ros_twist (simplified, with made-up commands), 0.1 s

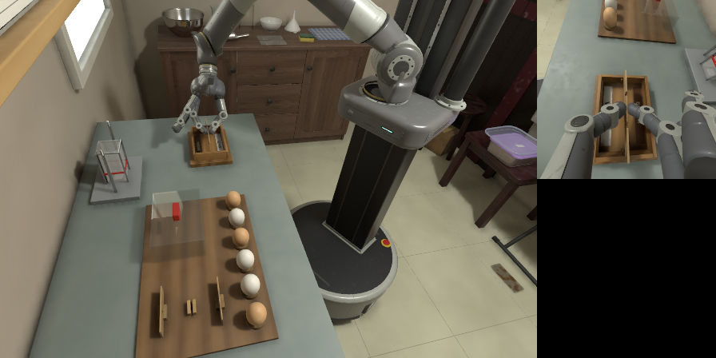R 449 -382 82, 41 50 -76, 83 -55 9, 0, tips 0 -12 175, 30 102 174, 0 10 177, -30 102 174. Base. Camera 940 376 676, -54 -50 -67, -73 68 7

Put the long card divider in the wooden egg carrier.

twist: {linear: {x: 0.000, y: 0.000, z: 0.000}, angular: {x: 0.00, y: 0.00, z: 0.00}}
gripper: {position: 0.000}
thumb: {thumb_x: 0.000, thumb_y: 0.000, thumb_z: 0.000}
index: {index_x: 0.000, index_y: 0.000, index_z: 0.000}
middle: {middle_x: 0.000, middle_y: 0.000, middle_z: 0.000}
ring: {ring_x: 0.000, ring_y: 0.000, ring_z: 0.000}
cmd_vel: {linear: {x: 0.000, y: 0.000}, angular: {z: 0.00}}
